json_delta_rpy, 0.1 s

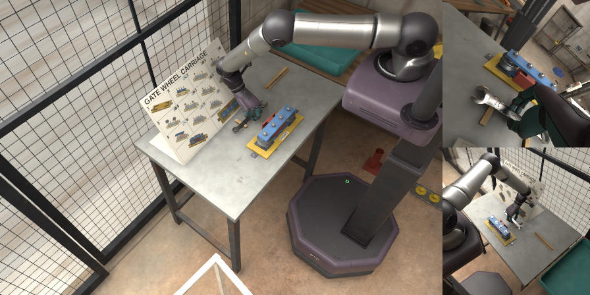R 479 151 821, -1 1 -100, -100 1 1, 16, tips 16 30 125, 25 61 126, 7 61 125, -10 44 56, -22 42 51. Base. Camera -75 898 1883, 42 -42 -81, -76 -65 -6

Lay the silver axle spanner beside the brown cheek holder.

{"arm": {"position": {"x": -0.4, "y": 0.0, "z": 5.4}, "rotation": {"roll": -0.2, "pitch": -0.2, "yaw": 0.0}, "grip": 0.27, "thumb": {"thumb_x": 0.0, "thumb_y": -2.8, "thumb_z": -0.4}, "index": {"index_x": 0.1, "index_y": 3.4, "index_z": -0.4}, "middle": {"middle_x": 0.1, "middle_y": 2.8, "middle_z": 0.1}, "ring": {"ring_x": 0.0, "ring_y": -1.1, "ring_z": 1.6}, "little": {"little_x": 0.3, "little_y": -1.0, "little_z": 1.0}}}
